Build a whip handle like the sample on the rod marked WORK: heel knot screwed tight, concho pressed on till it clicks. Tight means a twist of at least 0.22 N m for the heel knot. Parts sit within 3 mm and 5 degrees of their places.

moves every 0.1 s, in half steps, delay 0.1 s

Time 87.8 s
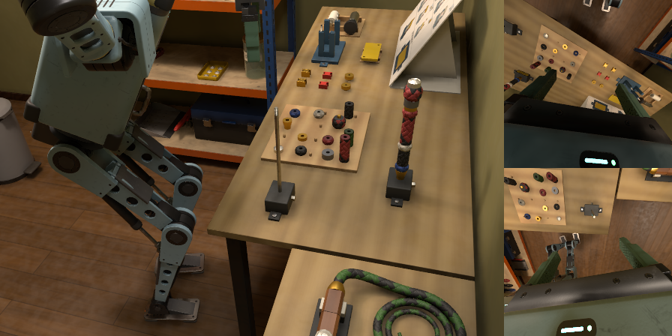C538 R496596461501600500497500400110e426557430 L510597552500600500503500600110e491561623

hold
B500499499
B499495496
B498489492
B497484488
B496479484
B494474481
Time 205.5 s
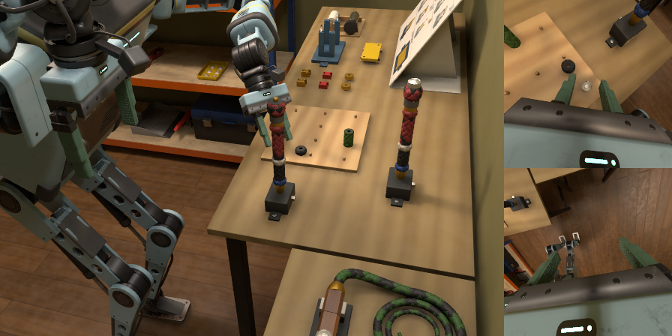C538 R447596388501600500470500405110e371557378 L505677496526577441408500460044e490622605

L502524499e501510494
L502520499e502504496
hold
hold
hold
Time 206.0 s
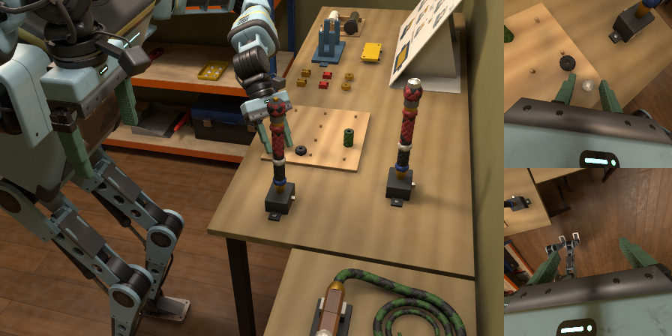C538 R447596388501600500470500405110e371557379 L505682496526577441408500460044e491624604

L500500500500500500460
L500500500500500500460
L500500500500500500461
hold
hold
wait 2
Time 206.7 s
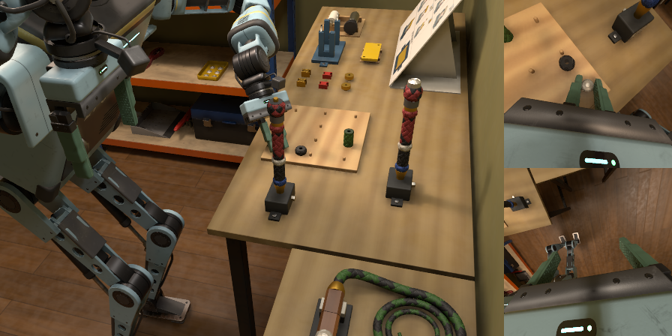C538 R447596388501600500470500405110e371557379 L504682496525577441408500461022e491624604

L501500502
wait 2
L501474502
L502444499
L499418486
L495406468e521450472
L494400458e525444461
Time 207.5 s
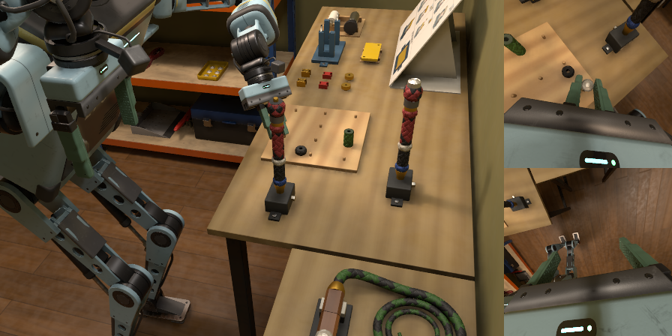C538 R447595388501600500470500405110e371557379 L504666493526576441408500460022e493616602

L494402455e524446457
L494406455e521450457
L494404455e518446452
L494402455
L496404457
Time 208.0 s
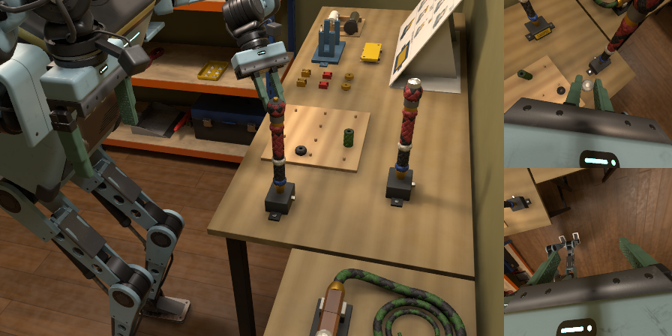C538 R447595388501600500470500405110e371557379 L503639481526577441408500460022e498601590

L496404457
L495404453e504444448
L494414445e502444439
L493428438
L493458441
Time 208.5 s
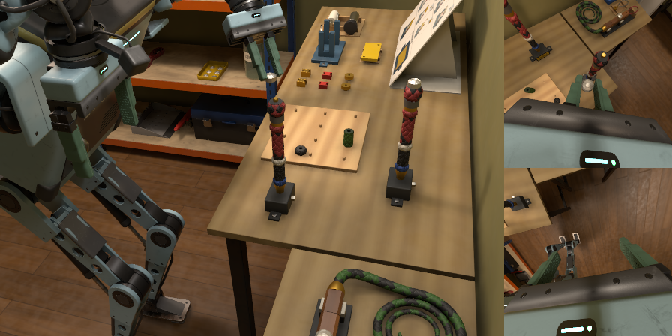C538 R447596388501600500470500405110e371557378 L502616467526577441408500460022e499587574

L495484450
L499504470
L501510489
L500510497
L499510498
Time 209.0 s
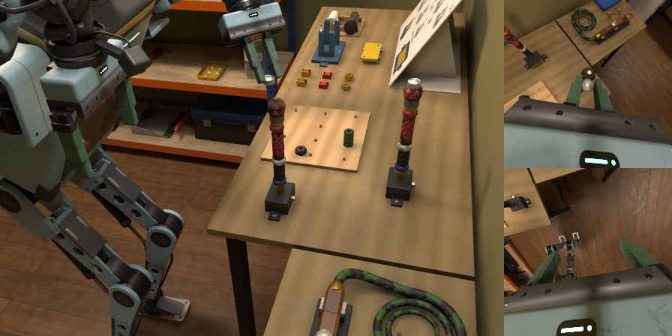C538 R447596388501600500470500405110e371557379 L501615460526577441408500460022e500586567

L500508497
hold
L500502500
L500502500
hold
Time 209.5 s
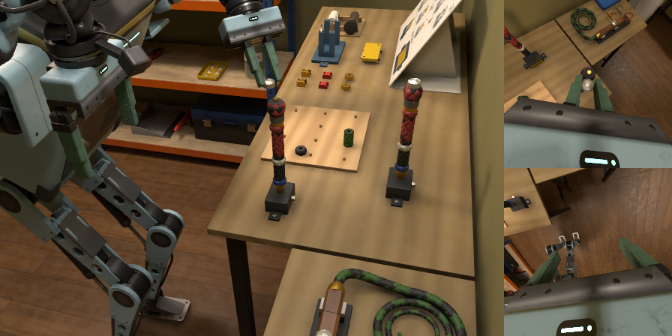C538 R447596388501600500470500405110e371557378 L501616459526577441408500460022e500587567

hold
hold
L505500488
L509502477
L510504471
L511504473
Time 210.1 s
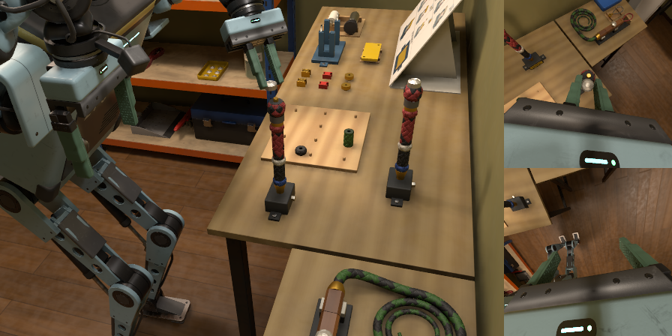C538 R447596388501600500470500405110e371557378 L502617456526577441408500460022e500588563

L509502480
L505500491
L502504496
L502510499
L500514500
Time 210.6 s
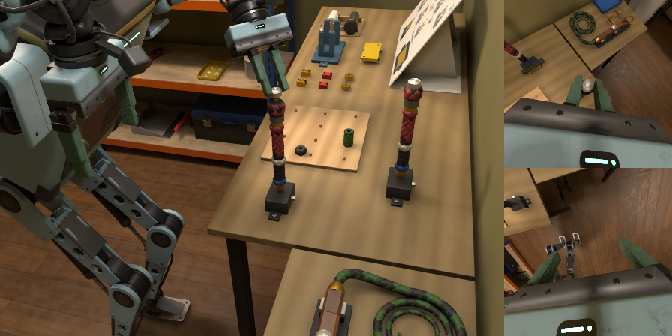C538 R447596388501600500470500405110e371557378 L504618452526577441408501460022e500588560

L498516501
L500512500
hold
hold
L500502500501500502510
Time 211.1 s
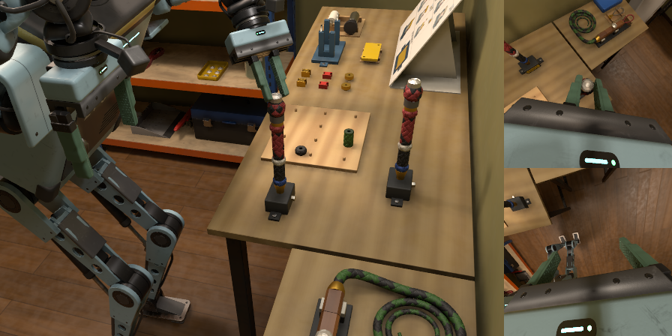C538 R447596388501600500470500405110e371557378 L504620452526576441408501460022e501590560

L500502500501500502508
hold
hold
L500494500
L500482500
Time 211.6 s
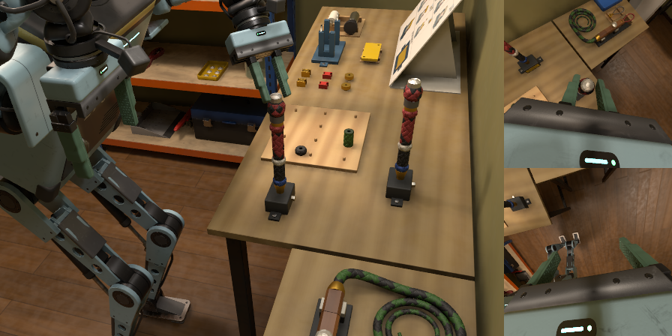C538 R447596388501600500470500405110e371557378 L504620452525577441408500460030e500589560

L500478500
L500486500
L500494500
hold
hold
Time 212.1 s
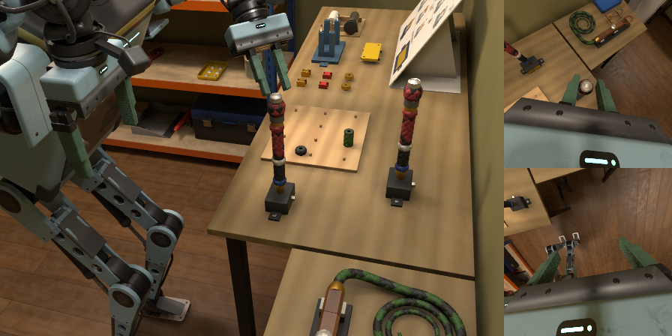C538 R447596388501600500470500405110e371557378 L504617452525577441408500460030e500588560

hold
L500500500500500500470
hold
hold
hold
hold
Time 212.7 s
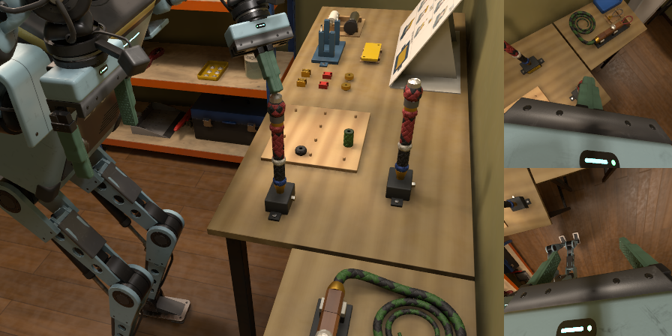C538 R447596388501600500470500405110e371557378 L504617452525577441408500460000e500588560

hold
L502504499e498494501
L502512499
L502516499
L502522496
L503528495
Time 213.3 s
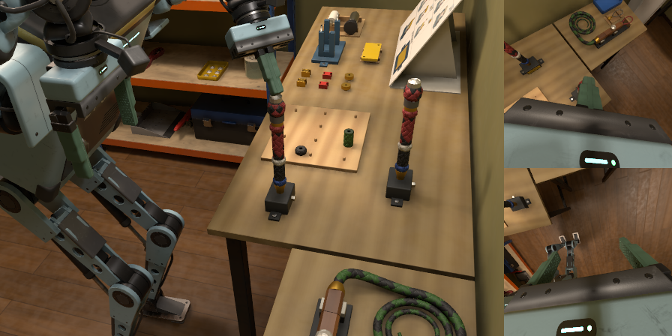C538 R447595388501600500470500405110e371557378 L504618452526576441408500460000e500588560

L503534495
L503536495
L503538495
L503532495
L503520497
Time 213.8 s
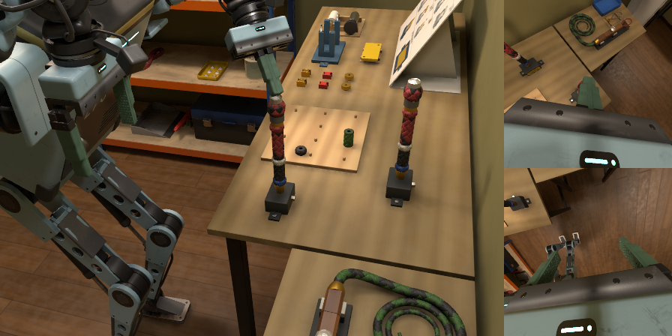C538 R446595389501600499470500405110e371557378 L504618452527575439408501460000e500588561

L500508500
L500498500
L498492501
hold
hold
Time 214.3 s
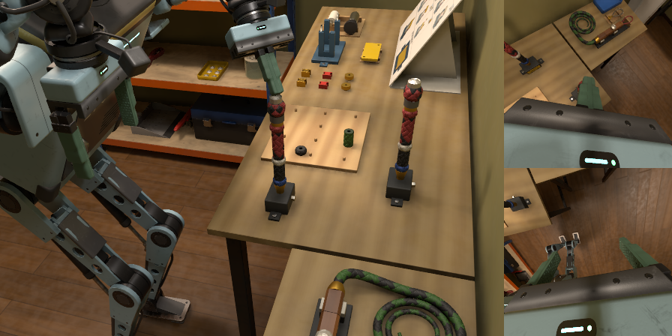C538 R447596388501600500470500405110e371557378 L504617452525577441408500460000e500587560

hold
hold
L500500500500500500530
hold
hold
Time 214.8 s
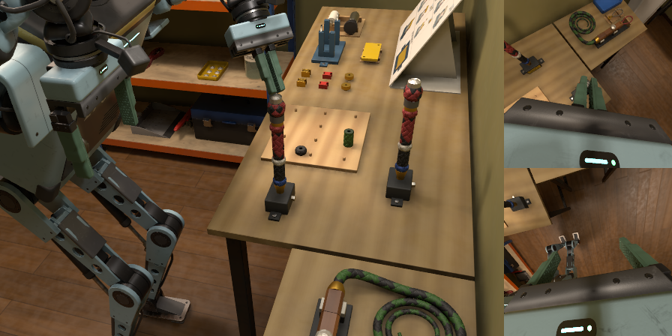C538 R447595388501600500470500405110e371557379 L504617452526577441408500460021e500587560

hold
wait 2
L501506502
L501520502
L500522500
L500512500
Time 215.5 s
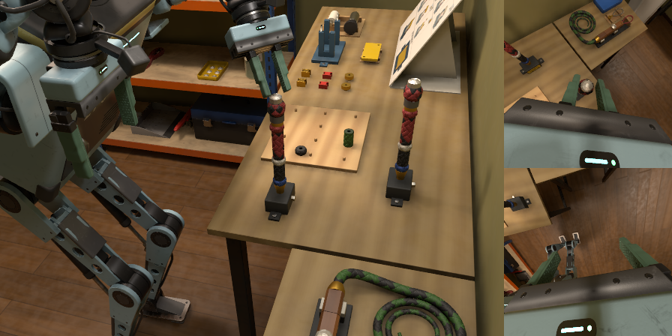C538 R447596388501600500470500405110e371557378 L504619452526577441408500460030e500589560

hold
hold
L500500500500500500470
hold
hold
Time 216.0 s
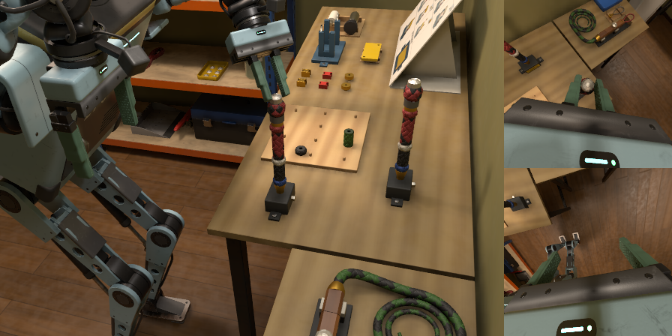C538 R447596388501600500470500405110e371557378 L504620452525577441408500460023e500589560

hold
hold
hold
L501496502
hold
hold
L501496502500500500523
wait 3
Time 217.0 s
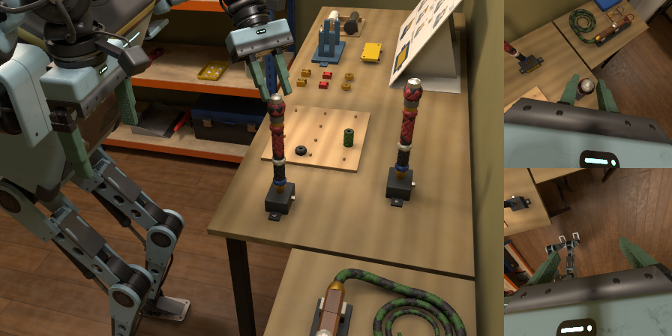C538 R447595388501600500470500405110e371557379 L504619453525577441408500460046e500589561

L495488507
L488468523
L482444541
L477426550
L478428546e486460537
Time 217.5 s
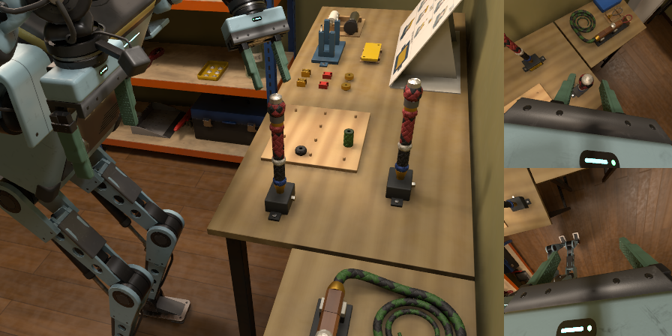C538 R447596388501600500470500405110e371557378 L501611459526577441408500460045e499584567

L485444533500500500500
L491466518
L498488507
hold
L500500500
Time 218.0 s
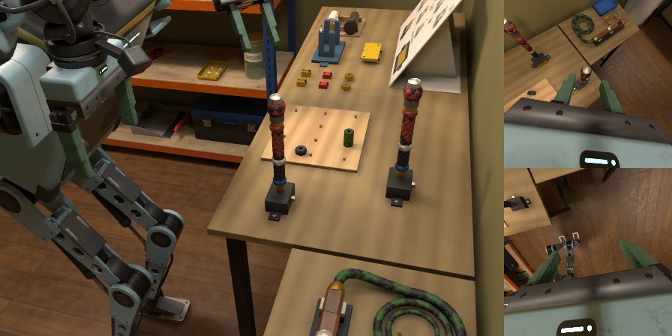C538 R447596388501600500470500405110e371557379 L498600465526577441408500460045e497579570

hold
hold
hold
hold
hold
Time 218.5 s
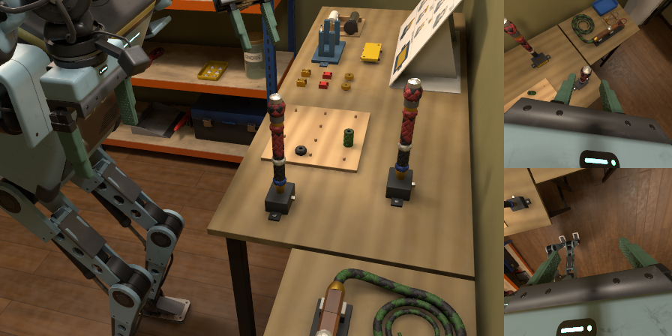C538 R447596388501600500470500405110e371557379 L498600465526577441408500460045e497579570

hold
hold
hold
hold
hold
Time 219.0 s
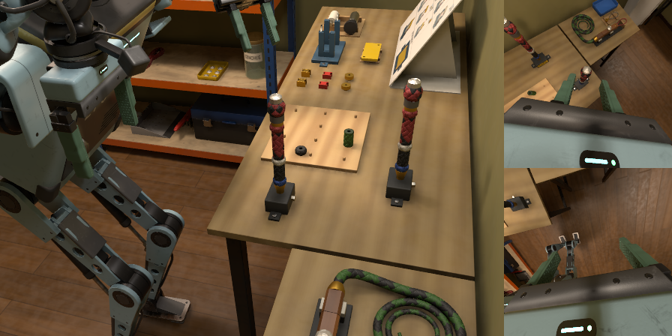C538 R447596388501600500470500405110e371557379 L498600465526577441408500460045e497579570

done
